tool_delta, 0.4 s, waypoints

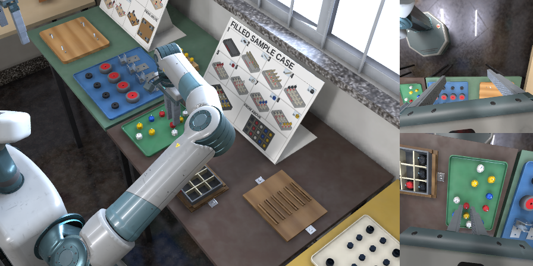R -96 1053 1031, 0 100 1, -59 0 81, 24. L -606 817 1199, 0 100 0, -70 0 71, 128. Base. Camera 1093, 0 74 68, 100 1 0

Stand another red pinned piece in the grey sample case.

R501499505500500500500 L500500500500500500500 B500500500
